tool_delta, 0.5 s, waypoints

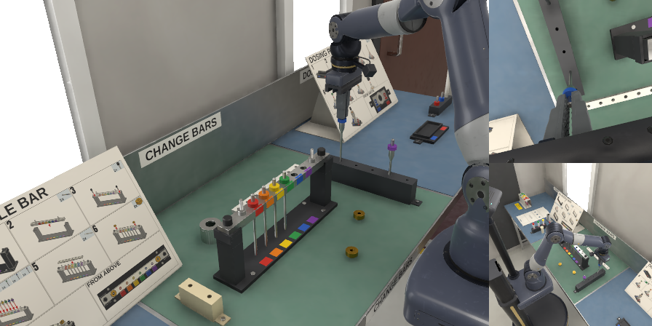R 230 508 1198, 0 100 1, -63 0 -78, 7. Base. Camera 712, -3 47 88, 100 6 0

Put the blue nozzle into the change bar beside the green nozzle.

R506568382500500500493
